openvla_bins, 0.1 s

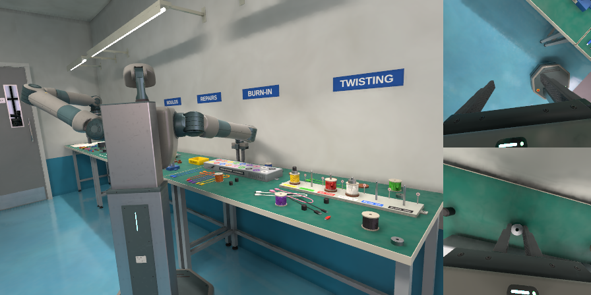R 148 125 1950, 7 98 16, 74 6 -67, 31. L -801 -41 1677, 7 99 16, 100 -6 -6, 128. Base. Camera 456, -6 -99 -16

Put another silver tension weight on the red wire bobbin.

127 117 126 128 128 128 42 128 128 128 128 128 128 255 128 128 128
